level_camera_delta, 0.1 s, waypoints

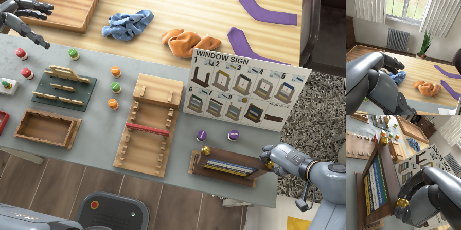R 299 779 138, 0 100 -2, -58 1 82, 16, tips 17 31 122, 25 64 124, 6 64 123, -14 43 56. L -333 541 460, 74 67 8, 14 -3 -99, 96, tips 17 13 122, 29 -106 123, 6 -107 125, -18 -107 121. Base. Camera 1858, 0 93 36, 100 0 0

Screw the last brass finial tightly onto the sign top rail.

R500500500501511499486t503522492i499490497m500489496r500499501 L501500501 B500500500
